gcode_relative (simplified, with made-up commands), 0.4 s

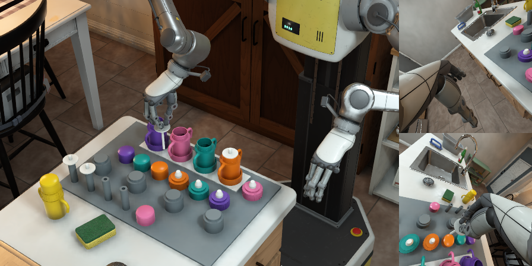R 659 -120 227, 1 0 -100, 91 -42 1, 1, tips 17 41 134, 25 58 135, 6 58 135, -11 46 60. L 552 333 183, 0 0 -100, -100 -1 0, 104, tips 9 10 133, 25 -112 135, 7 -113 135, -11 -113 131. Base. Camera 1700 908 1366, -59 -51 -63, -63 77 -3

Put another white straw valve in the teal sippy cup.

T1 G91 G1 X-85.1 Y42.7 Z-1.8 A0.0 B0.0 C0.0 S0.0
T1 M100 (thumb) -1.2 0.2 0.4
